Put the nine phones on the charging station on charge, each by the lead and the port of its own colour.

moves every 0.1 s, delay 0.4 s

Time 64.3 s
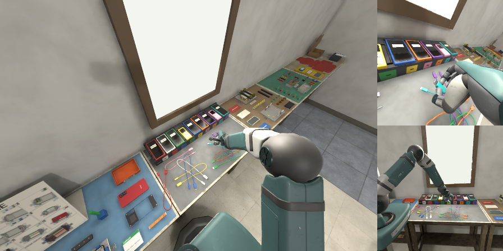C550 R549675369470595514543500590003t518535605i519559607m507545562e554558279 E552550

R511445497505510507500
R509445497505508506500
R509445498505507505500
R509444498505507505500
R508444498505506505500
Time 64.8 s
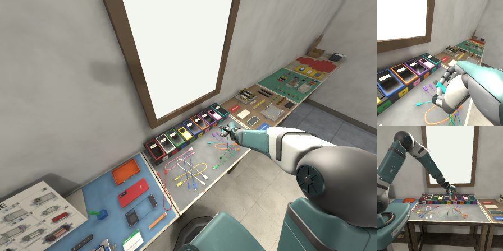C550 R556644368460586533563500578003t518535605i519559607m507545562e555544262 E552550

R508444498505506505500
R508444499505506505500
R508444498505506505500
R508444498505505504500
R507452498504504503500
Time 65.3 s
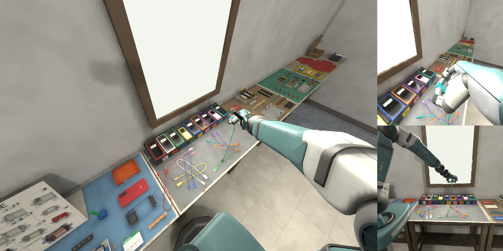C550 R559618367457579544571499570003t518535605i519559607m507545562e555536245 E552550

R504472499503503502500
R501491500501501501500
R500500501
hold
Rt502513494i503484489
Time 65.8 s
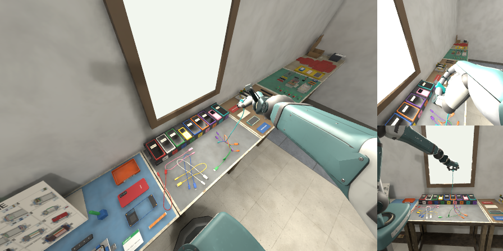C550 R563593366456572554577499564003t518535605i519559607m507545562e554533234 E552550

R501501502
R508505518500501500500t502512495
R516510538501502500500t501511495i503485490
R521514550501503500500
R523514552501503500500
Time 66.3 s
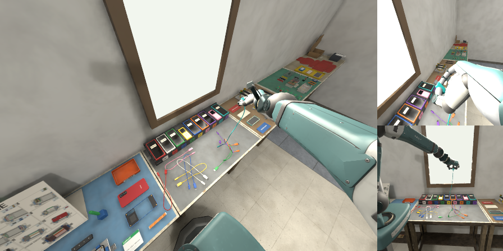C550 R563593367456572554577499564003t518535605i518559607m507545562e554533234 E552550

R523512551501503500500
R523512551
R524513551501502500500t502511495
R524513551501503500500
R524512551
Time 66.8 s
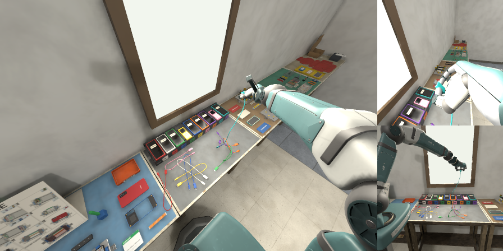C550 R573599390458572556579499561003t517534605i520559607m507545562e559541257 E552550

R523512551502502500500
R521511545502502500500
R518509537
R516507532
R511505521501501500500
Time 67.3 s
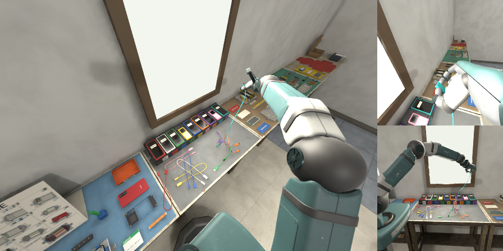C550 R584606417460571557581499558003t518534605i520559607m507545562e565562282 E552550

R505503510
hold
hold
R501499500
hold
